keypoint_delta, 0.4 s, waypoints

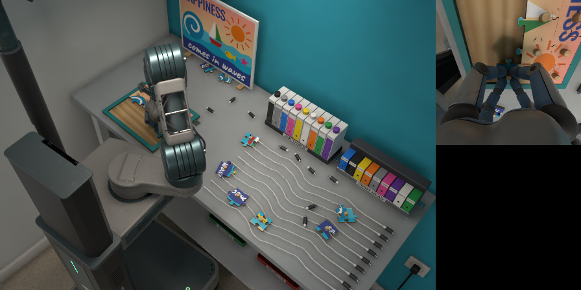R -192 1237 1094, 0 100 0, 100 0 4, 17, tips 0 -18 157, 17 0 157, 0 18 158, -18 0 157. Base. Camera 1270, 0 77 63, 100 -1 0

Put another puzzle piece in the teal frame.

R507479492495500500505500500t500498500i503500501m500502500r497500500 B500500500
